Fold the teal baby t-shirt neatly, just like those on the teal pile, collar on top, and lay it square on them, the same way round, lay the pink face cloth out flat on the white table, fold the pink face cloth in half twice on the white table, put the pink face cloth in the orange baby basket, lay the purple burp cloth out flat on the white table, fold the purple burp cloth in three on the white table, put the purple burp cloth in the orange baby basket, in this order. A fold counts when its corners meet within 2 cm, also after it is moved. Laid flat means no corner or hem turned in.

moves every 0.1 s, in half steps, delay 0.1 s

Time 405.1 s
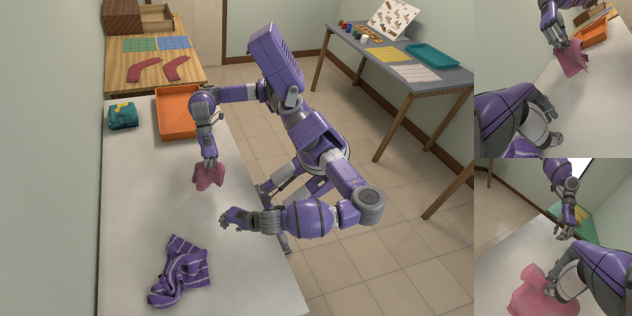C546 R491711444500600500530500405000t515535624i522550626m503550627r488547621e483689535 L515728385485598510582518446025t514473625i521433625m504433625r487432622e612669369

hold
hold
Rt504536483
hold
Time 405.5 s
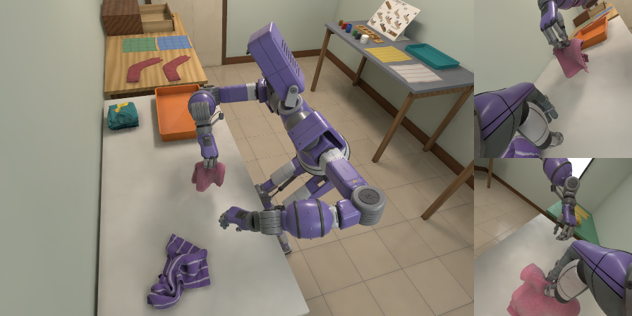C546 R491711444500600500530500405000t516534625i522550626m503549627r488547621e483689535 L515728385485598510582518446025t514473625i521433625m504433625r487432622e612669369

hold
hold
hold
hold
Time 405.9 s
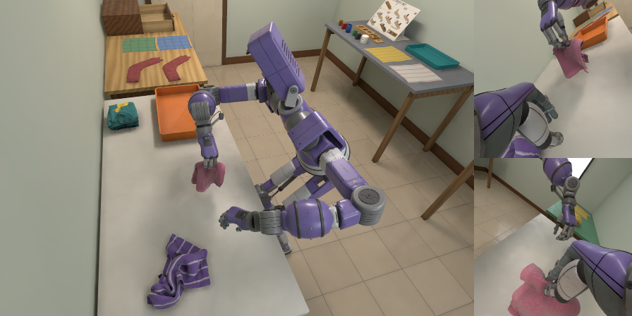C546 R491711444500600500530500405000t516534625i522550626m503550627r488547621e483689535 L515728385485598510582518446025t514473625i521433625m504433625r487432622e612669369

hold
hold
hold
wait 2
R497498508
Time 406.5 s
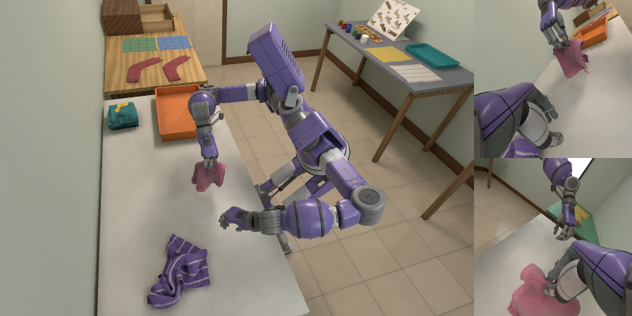C546 R491711444500600500530500405000t516534625i522550626m503550627r488547621e483689535 L515728385485598510582518446025t514473625i521433625m504433625r487432622e612669369

R494496517
R487494527
R484494535
R482492543498502499500
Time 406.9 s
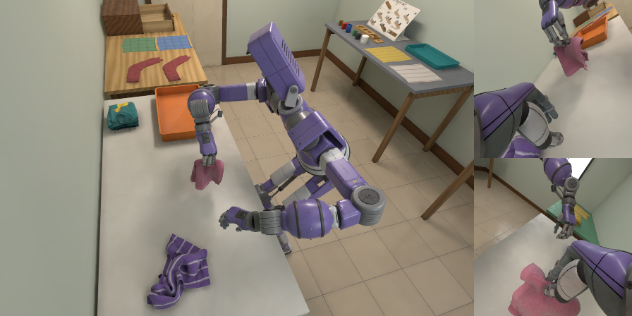C546 R489710448500600500530500405000t516534625i522550626m503550627r488547621e483689538 L515728385485598510582518446025t514473625i521433625m504433625r487432622e612669369

R481490547
R477490550
R477490550e505490544
R477490550
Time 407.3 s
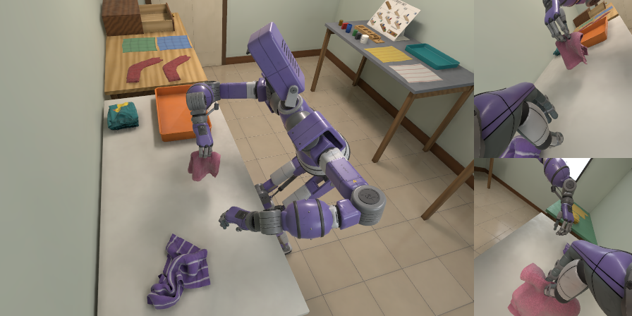C546 R485708458500600499529499404000t515534625i522550626m503550627r488547621e484689547 L515728385485598510582518446025t514473625i521433625m504433625r487432622e612669369

R479490551
R479490551
R479490551
R477490550
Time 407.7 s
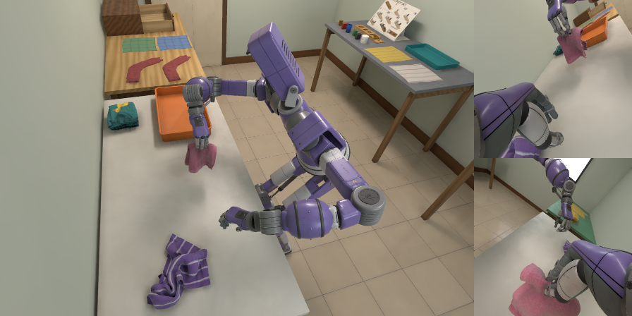C546 R480706469500600499529499404000t515534625i522550626m503550627r488547621e485688556 L515728385485598510582518446025t514473625i521433625m504433625r487432622e612669369

R476490551501502498500
R476490551
R477490550
R479490551
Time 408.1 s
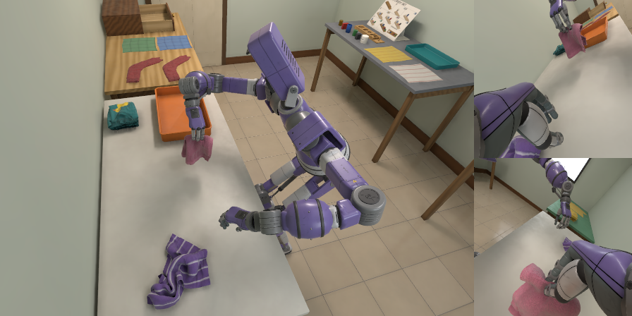C546 R476704479501600499528499404000t515534625i522550626m503550627r488547621e488688563 L515728385485598510582518446025t514473625i521433625m504433625r487432622e612669369

R480490549
R481492545
R482492538
R486494529e509490520
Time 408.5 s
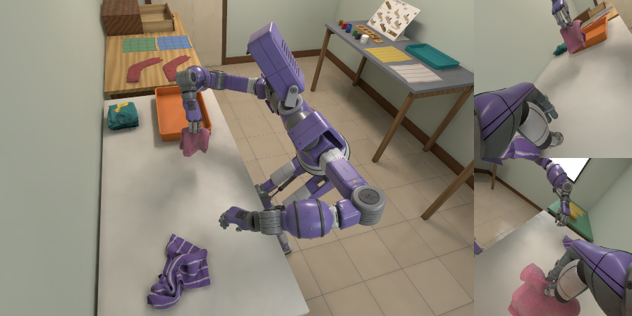C546 R471702489501600499529499404000t515534625i522550626m503550627r488547621e490687569 L515728385485598510582518446025t514473625i521433625m504433625r487432622e612669369

R491496521
R495498511
hold
hold
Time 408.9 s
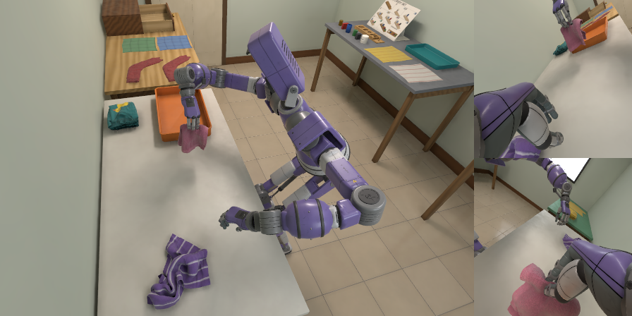C546 R470701493501600500529500404000t515534625i522550626m503550627r488547621e492686572 L515728385485598510582518446025t514473625i521433625m504433625r487432622e612669369

hold
hold
R500498500
hold
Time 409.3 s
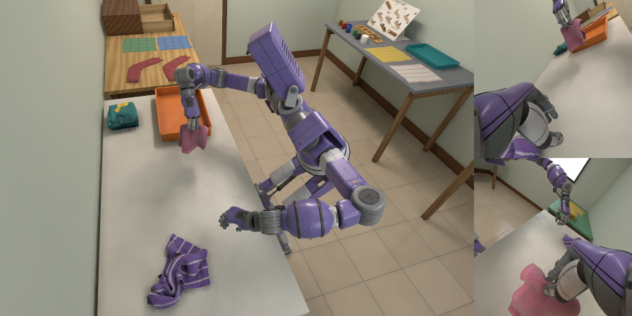C546 R470702493501600500529500404000t515534625i522550626m503550627r488547621e492686572 L515728385485598510582518446025t514473625i521433625m504433625r487432622e612669369

B500499500
B500497500
B501494500
B501490500
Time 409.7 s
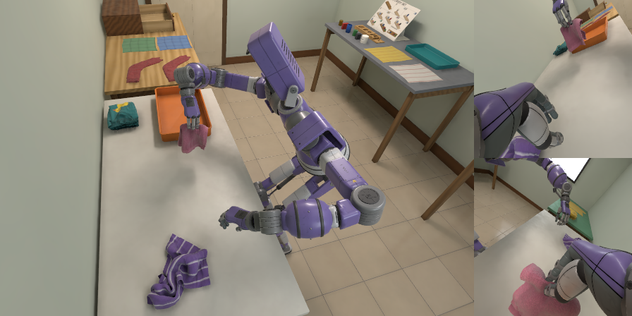C546 R470701494501600500529500404000t515534625i522550626m503550627r488547621e492686573 L514728385485598510582518446025t514473625i521433625m504433625r487432622e612669369

B502486500
B502483500
B503480500
B503477500
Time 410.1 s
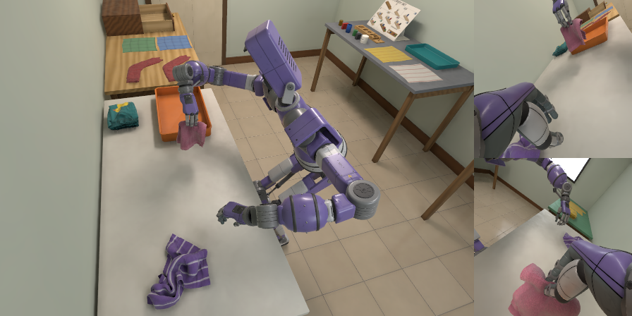C546 R467701499501600500529500404000t515534625i522550626m503550627r488547621e489686577 L512728391485598510582518446025t514473625i521433625m504433625r487432622e609669374

B503474500
B503472500
B503470500
B504468500
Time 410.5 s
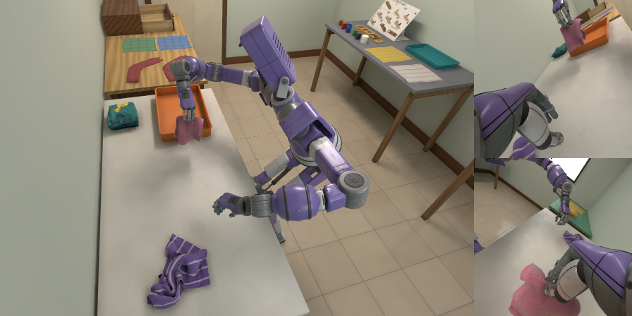C546 R463701509501600500529500404000t515534625i522550626m503550627r488547621e485686587 L508728401485598510582518446025t514473625i521433625m504433625r487432622e605669384

B504466500
B505464500
B505462500
B505461500
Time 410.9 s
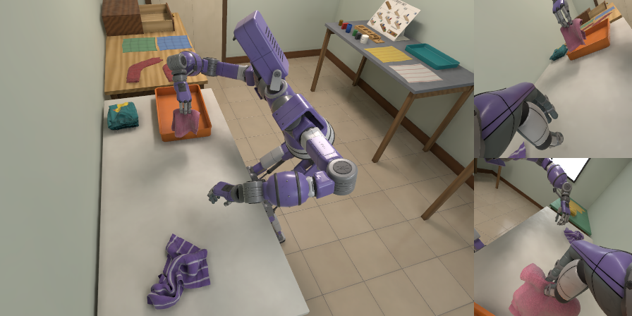C546 R457701523501600500529500404000t515534625i522550626m503550627r488547621e480686600 L502728414485598510582518446025t514473625i521433625m504433625r487432622e600669397

B504460500
B504459500
B505459500
B505459500
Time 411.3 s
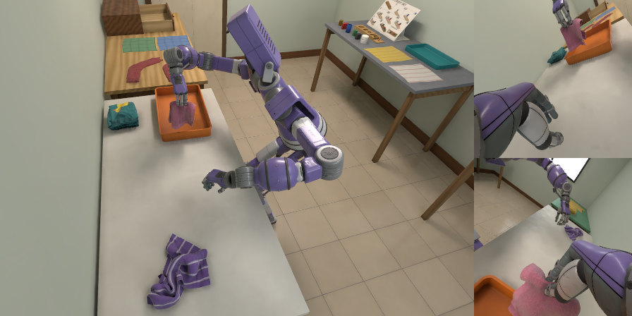C546 R450701538501600500529500404000t515534625i522550626m503550627r488547621e473686616 L495728430485598510582518446025t514473625i521433625m504433625r487432622e593669412

B505459500
B505460500
B505461500
B505462500
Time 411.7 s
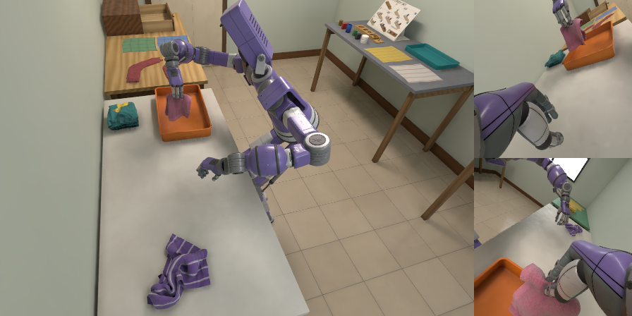C546 R443701554501600500529500404000t515534625i522550626m503550627r488547621e466686631 L488728446485598510582518446025t514473625i521433625m504433625r487432622e586669428

B505463500
B504464500
B504466500
B504468500
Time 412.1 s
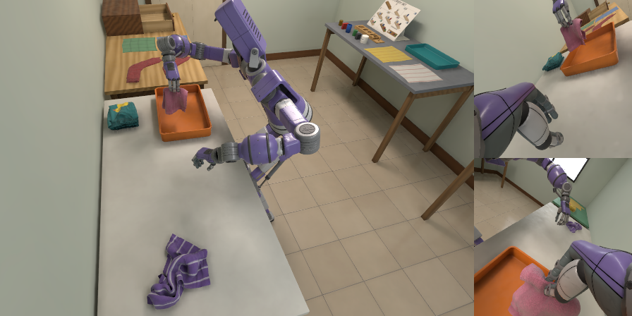C546 R437701568501600500529500404000t515534625i522550626m503550627r488547621e460686646 L482728460485598510582518446025t514473625i521433625m504433625r487432622e580669443

B504471500
B503473500
R501500498 B502476500
B502479500
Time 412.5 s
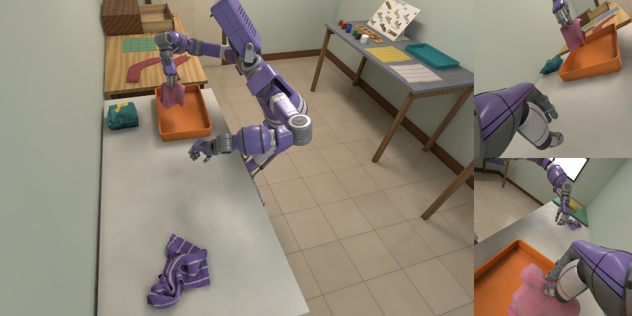C546 R432701579501600500529500404000t515534625i522550626m503550627r488547621e455686657 L477728471485598510582518446025t514473625i521433625m504433625r487432622e575669454

B502482500
B502484500
B502488500
B501491500
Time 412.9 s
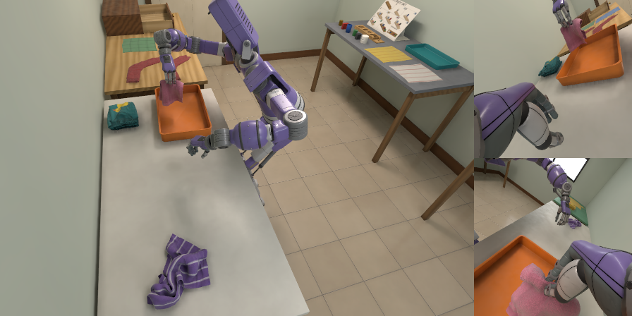C546 R429701586501600500529500404000t515534625i522550626m503550627r488547621e452686665 L474728478485598510582518446025t514473625i521433625m504433625r487432622e572669462

B501495500
hold
hold
hold
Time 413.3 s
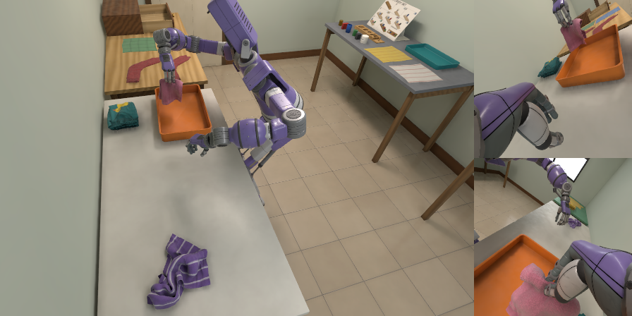C546 R429701588501600500529500404000t515534625i522550626m503550627r488547621e450686667 L473728480485598510582518446025t514473625i521433625m504433625r487432622e570669464

hold
hold
hold
hold
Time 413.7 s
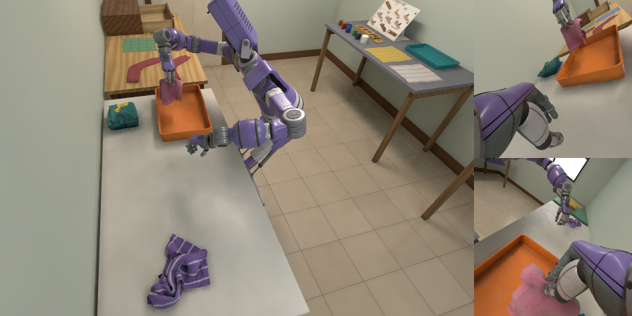C546 R429701588501600500529500404000t515534625i522550626m503550627r488547621e451686667 L473728479485598510582518446025t514473625i521433625m504433625r487432622e570669464

hold
hold
hold
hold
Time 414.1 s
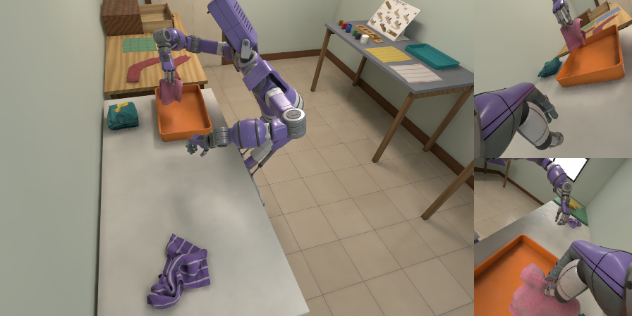C546 R429701588501600500529500404000t515534625i522550626m503550627r488547621e451686667 L473728479485598510582518446025t514473625i521433625m504433625r487432622e570669464

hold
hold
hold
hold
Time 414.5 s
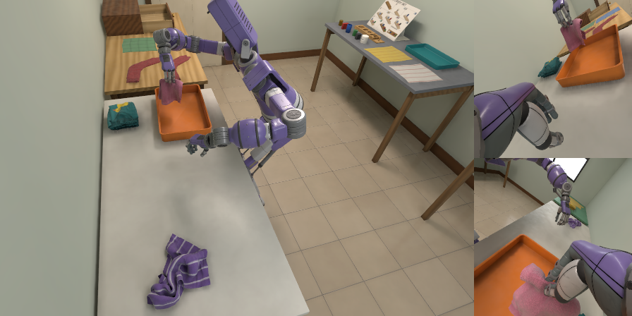C546 R429701588501600500529500404000t515534625i522550626m503550627r488547621e450686667 L473728479485598510582518446025t514473625i521433625m504433625r487432622e570669464

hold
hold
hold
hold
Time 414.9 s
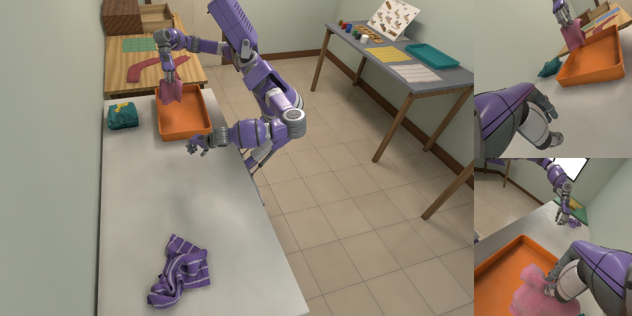C546 R429701588501600500529500404000t515534625i522550626m503550627r488547621e450686667 L473728479485598510582518446025t514473625i521433625m504433625r487432622e570669464

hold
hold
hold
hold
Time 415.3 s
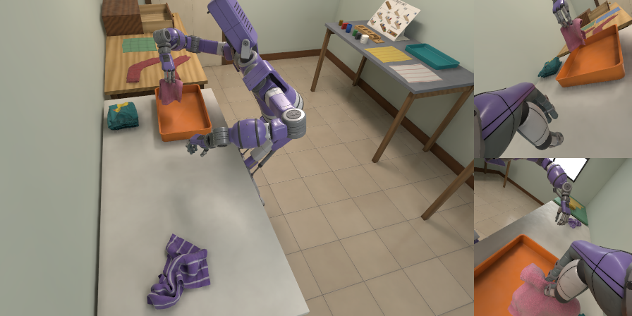C546 R429701588501600500529500404000t515534625i522550626m503550627r488547621e450686667 L473728479485598510582518446025t514473625i521433625m504433625r487432622e570669464

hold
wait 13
R498502506502500501500
R498506511503500502500
R495510518506500502500
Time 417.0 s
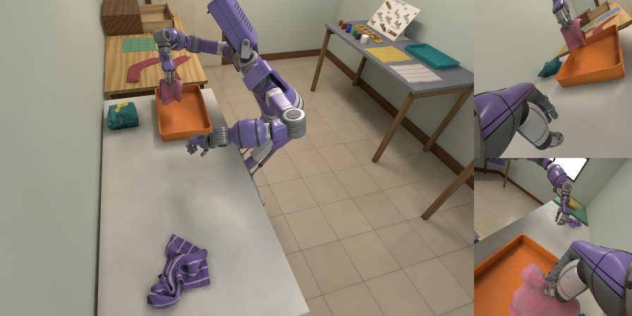C546 R429701588500600500529500404000t515534625i522550626m503550627r488547621e451686667 L473728479485598510582518446025t514473625i521433625m504433625r487432622e570669464

R495514523509500504500
R493516526512500503500
R494520527514500504500
R495522523516502505500
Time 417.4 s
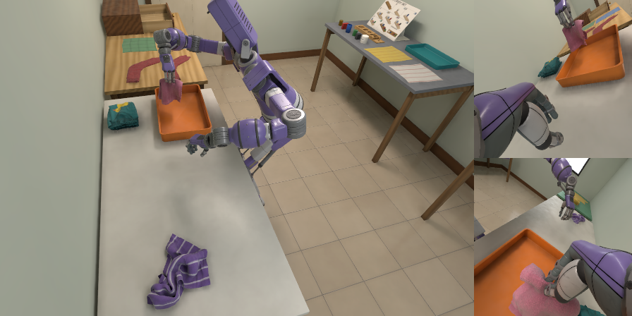C546 R427704593498600506529507404000t515534625i522550625m503549627r488547621e451686669 L473728479485598510582518446025t514473625i521433625m504433625r487432622e570669464

R497524519516500505500i497479490
R497524515516500505500
R498526511517500506500
R499528504518500505500
